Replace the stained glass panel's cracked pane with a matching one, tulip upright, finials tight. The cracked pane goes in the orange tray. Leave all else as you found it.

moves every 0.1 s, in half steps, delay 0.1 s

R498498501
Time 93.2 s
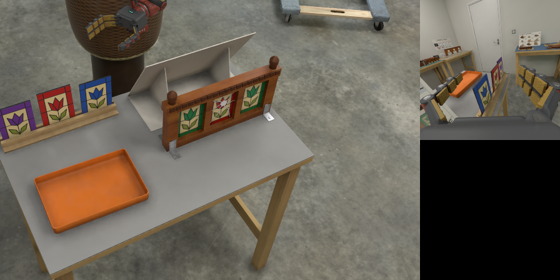C548 R428774595443506418419511558132e474666646

B501503499
B504513495
B509525491
B514537486
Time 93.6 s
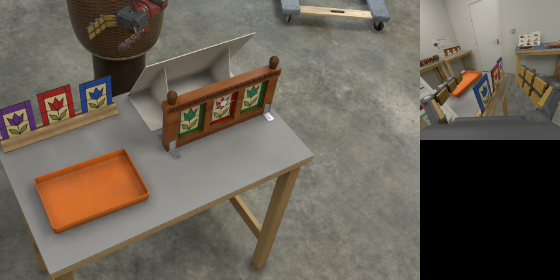C548 R430774596442506419420511559132e478666647

R509496505 B518548482
B521556479
B523561478
B523563477
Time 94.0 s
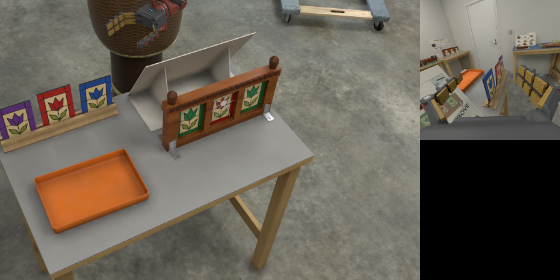C548 R448774603437506422423511563132e497666651

B523562477
B522557479
B519550482
B515541485
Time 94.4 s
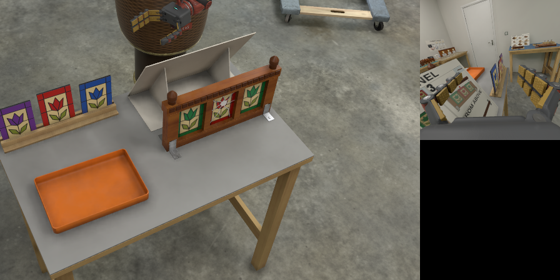C548 R467774608433506426427511568132e518666653

B511530489
B506517494
hold
hold
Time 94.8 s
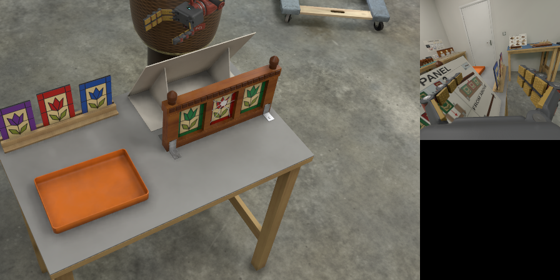C548 R473774610431506428429511569132e524666654

hold
hold
hold
hold
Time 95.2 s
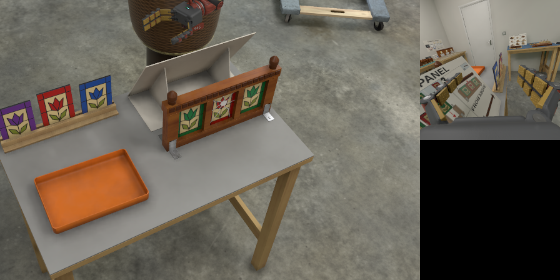C548 R472774610431506428429511569132e525666654

hold
hold
hold
R514488496490502478460
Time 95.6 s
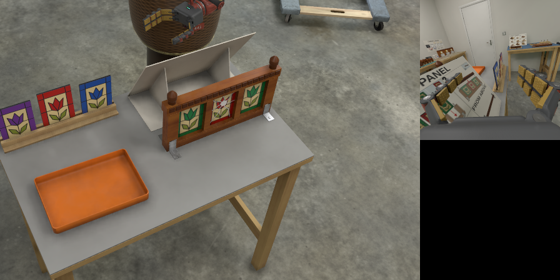C548 R472774610431506428429511569132e525666654

R533478492477506453460
R553466487466512430460
R561460486460516415500
R567456483457522410500
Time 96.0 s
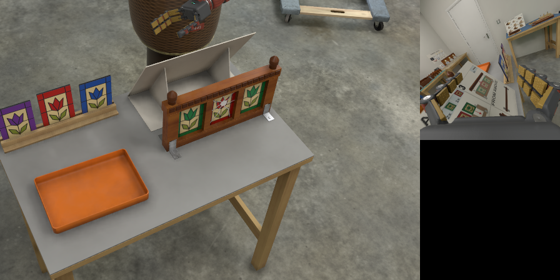C548 R484767607433523430454561565128e522651667

R567456483459528409460
R570458480462534410460
R570456480463540412460
R571456482464546415460
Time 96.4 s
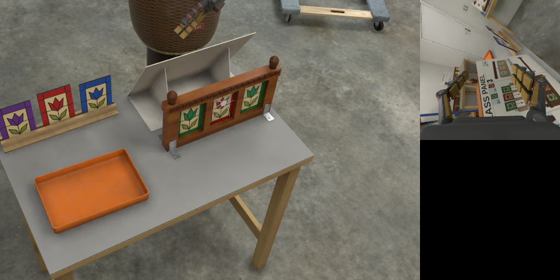C548 R496760604437543435508587550099e511636683

R571456482465552417460
R571460482467558421464
R569464482468562424500
R571468482471566425500
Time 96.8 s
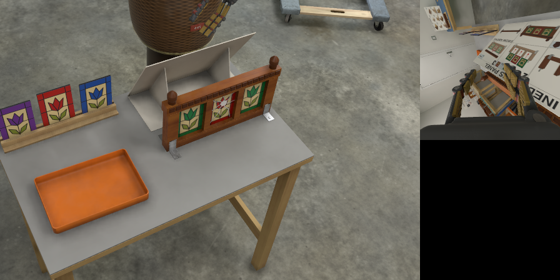C548 R510753601443562446567573513063e506630690

R571474482472570427500
R571480482475572430500
R571486483479576433500
R572490481480578435500
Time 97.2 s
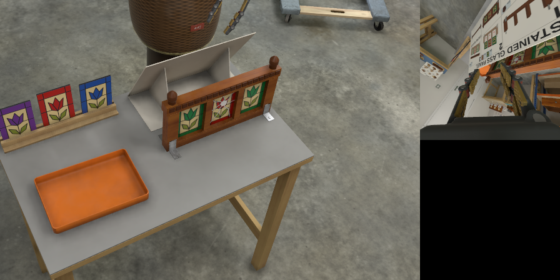C548 R527749597455580460586526455054e505629689

R574494480483580437500
R575502482486584439500
R575506482487586442500
R575512482492588447500
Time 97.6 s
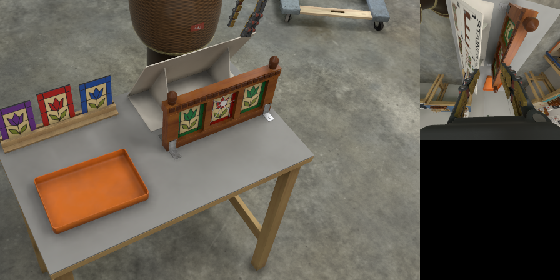C548 R541750594469591471555492417054e508631684

R575514482497590449500
R575516482501594453500
R575516482507596457500
R577518481511596462500
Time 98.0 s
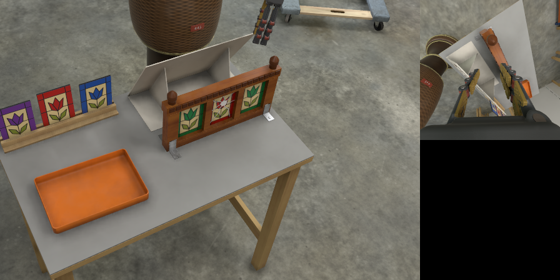C548 R559754589487598488480485403054e514634675

R572516481514594467500
R559514485515580476500
R543508489512560482500
R521504497506534489500
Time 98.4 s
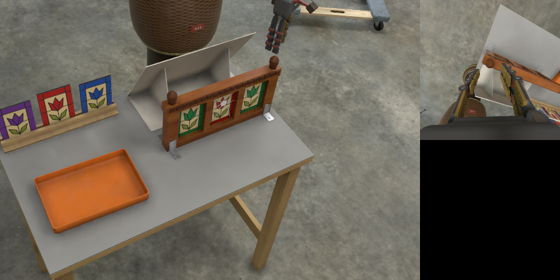C548 R570757586498600499436498423054e519639665

R504500500502512495500
R496496502
hold
hold
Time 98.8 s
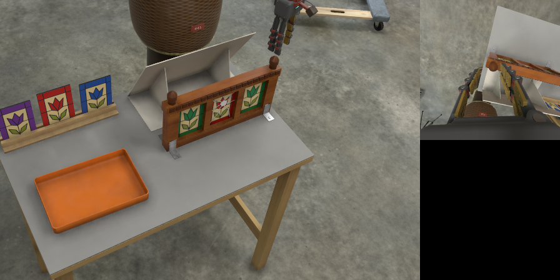C548 R571757586500600500432500427054e519639665

hold
R496496500
R494494501
hold
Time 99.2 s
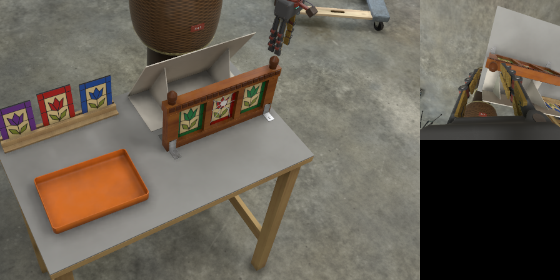C548 R571757586500600500432500427054e519639665

hold
hold
hold
R494520501500502500500
R491544500
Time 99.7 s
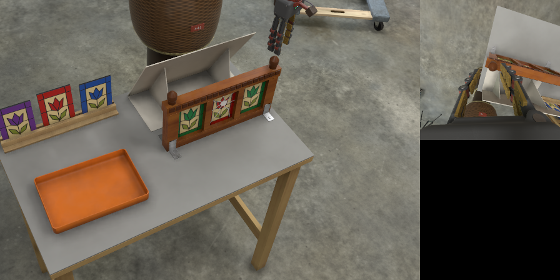C548 R571757586500600500432500427054e519640664

R487566499500502500500
R488568497500502500460
R487564499500502500460
R489550500499502498460
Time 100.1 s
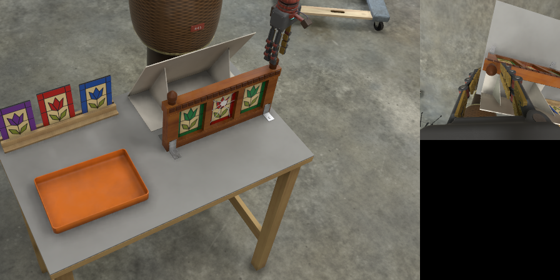C548 R569771586500600501431500428054e522645660

R492528501
R495506502497500499460
R496494502498500501460
R496496502500500500463
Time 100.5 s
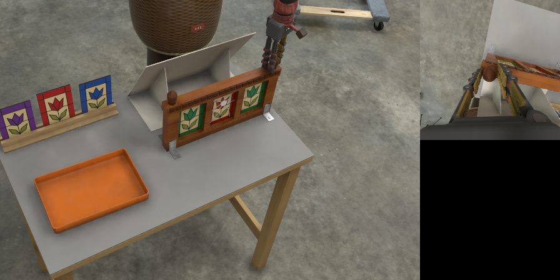C548 R568776586500600500430500428031e522646659

hold
hold
R497496499500450500500
R497496499498400501500
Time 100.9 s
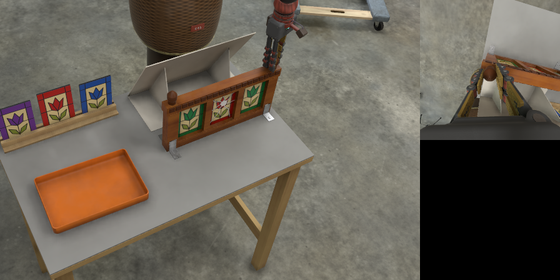C548 R568776586500600500439500421029e522647659

R497496499497376499500
R498496501497376499500
R498496501496374500500
R497496503496372500500
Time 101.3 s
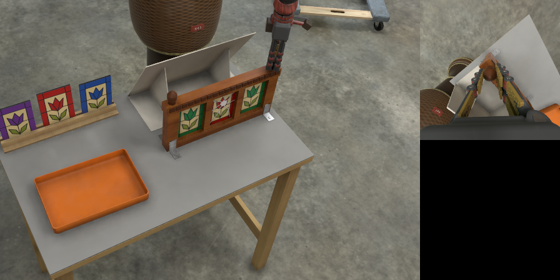C548 R568776585500600501511501401029e522646658

R497496503496372500500
R497496503497374499500
R496496506498374501500
R496496506498374501500
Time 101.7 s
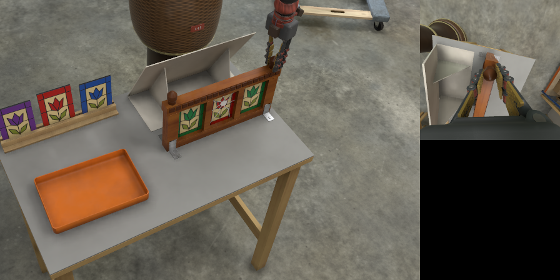C548 R569776585500600500590500457029e522646658

R494496507497374499500
R494496507500374500500
R494496507500374500500
R493496508499374503500
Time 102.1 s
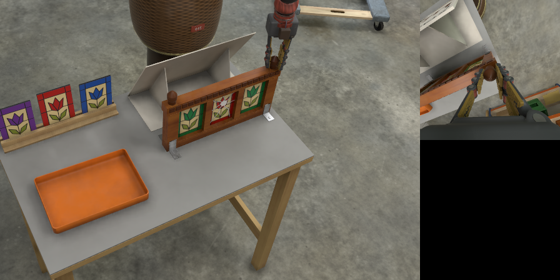C548 R569776585501600500594500533029e522645658

R492496506498374501500
R492496506499374503500
R490498507497374503500
R489498505496374502500
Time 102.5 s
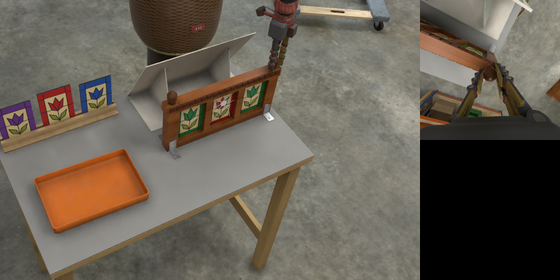C548 R569776585501600501534499594029e522645658

R491496504496374502500
R490496502496374502500
R490496502496372502500
R490496502496372502500
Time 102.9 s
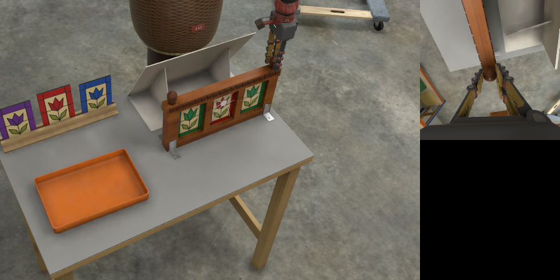C548 R569776586500600501438499578029e523645658

R490496502496374500500
R491496500496374500500
R491496500497374499500
R493496499497382499513
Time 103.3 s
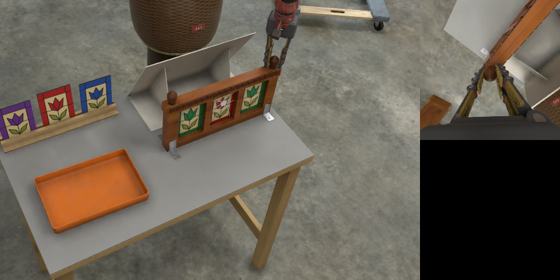C548 R569776586500600500401500512029e523644658

R493496499497424499500
R493496499497470499500
Re496532506
R496496502500500500500
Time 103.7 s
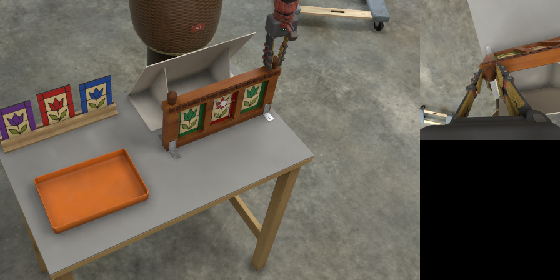C548 R568776585500600500406500467037e522644658

hold
R501496502500508500500
R498498501500550500500
R496498502502596499500
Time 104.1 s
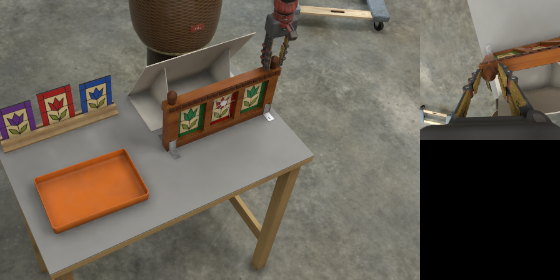C548 R568776585500600500404500472042e523645658

R496498502502620499500
R496496502502626499500
R496496502502626499500
R496496502502626499500
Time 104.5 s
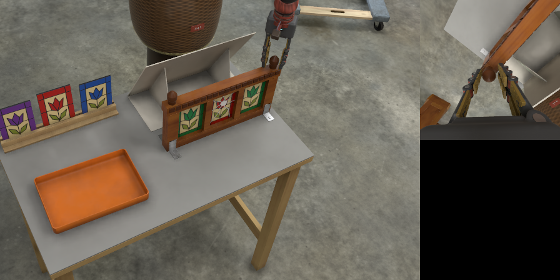C548 R568776586500600500421500562042e523644658

R497498499502626499500
R498498501502626499500
R496498502502626499500
R496496502502626499500
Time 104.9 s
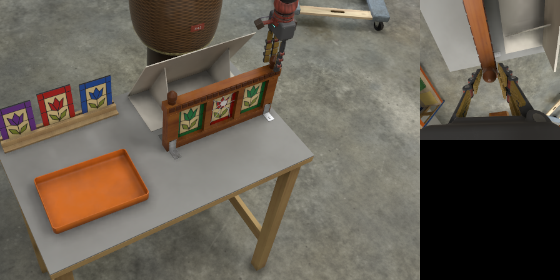C548 R569776585500600500488500599042e523644657

R496496502502626499500
R496496502502624499500
R496496502502624499500
R496496502502626499500
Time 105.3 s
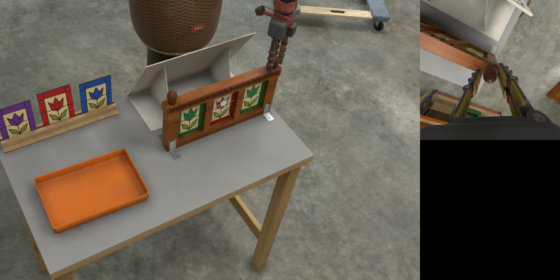C548 R568776586500600500569500572042e523644657

R496496502504626498500
R498496501504626498500
R497496499502626499500
R496496502502626499500
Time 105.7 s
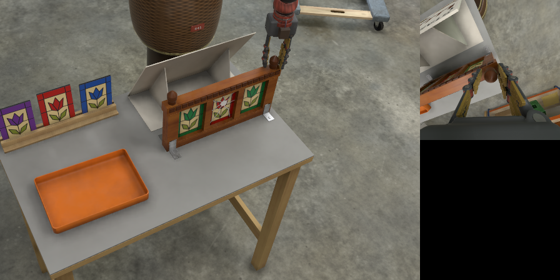C548 R568776586500600500600500491042e523643657

R496496502502626499500
R496496502502626499460
R498498501502626499460
R496498502502616499460
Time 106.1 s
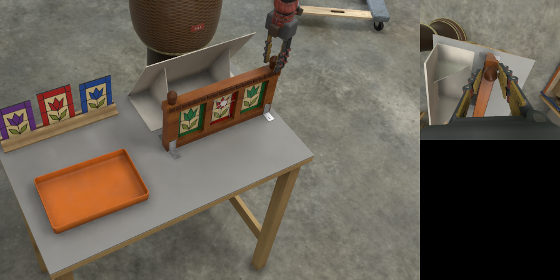C548 R568776585500600500546500411042e523643657

R496498502502576499500
R496496502500522500461
R496496502500456500500
R497496503498404501500
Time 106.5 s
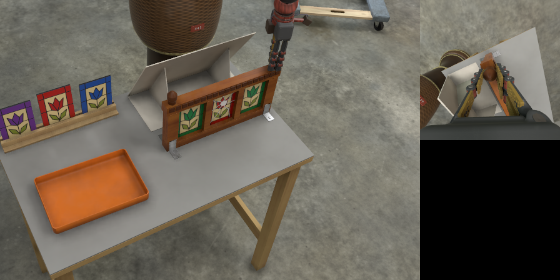C548 R568776585500600500518500402030e523643657

R497496503497378499500
R495496504497372499500
R495496504498372501500
R496496506498372501500
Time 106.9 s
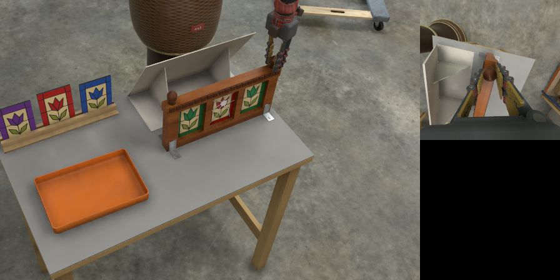C548 R569776585500600500585500447029e524642657

R494496507498372501500
R494496507498372501500
R494496505498372501500
R492496506498372501500
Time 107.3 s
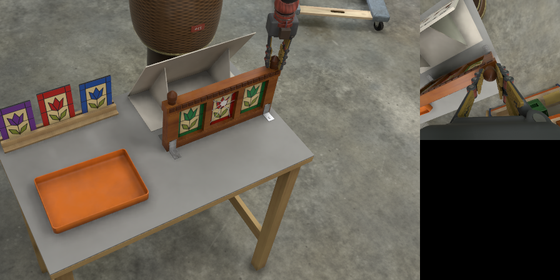C548 R569776585500600499594500533029e523642657

R492496506499372503500
R492496506499372503500
R492496506497372503500
R491496504496372502500
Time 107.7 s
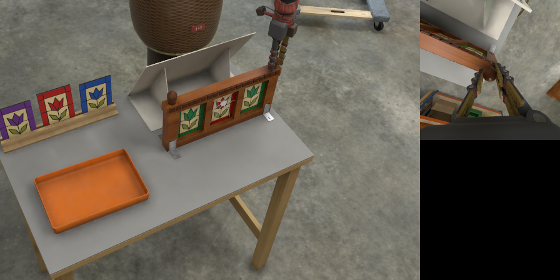C548 R569776585501600500523499597029e523642656

R491496504496372502500
R490498502496372502500
R490498502496372502500
R490498502496372502500
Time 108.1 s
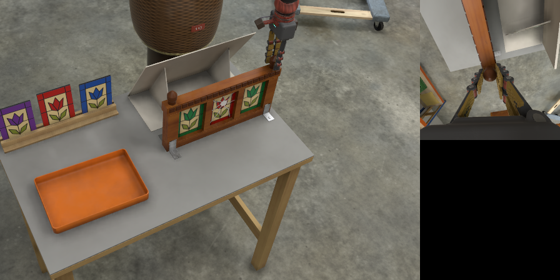C548 R569776586501600501448500585029e524642656

R492498501496372502500
R492498501496372500500
R491498500497372499500
R493498499497380499500
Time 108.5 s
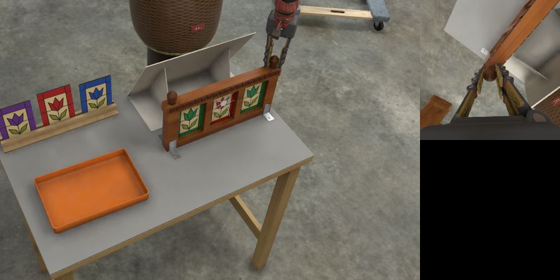C548 R569776586500600500401500513029e524642656

R493498499498422501500
R494498501498466501500
hold
hold
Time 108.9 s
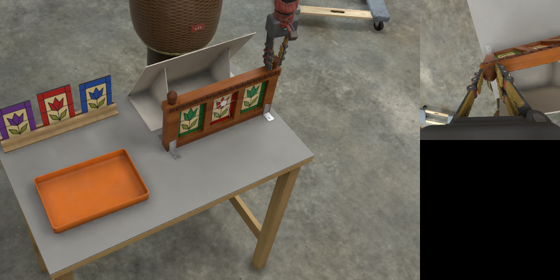C548 R569776586500600500405500467029e524642656

R494498501500500500513
hold
hold
hold
hold
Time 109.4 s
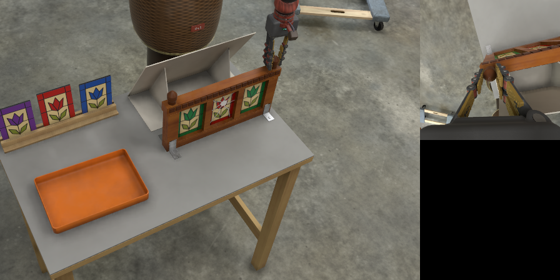C548 R568776586500600500405500468033e524642656

hold
R500494500500508500500
R500496500500548500500
R498496501500594500500
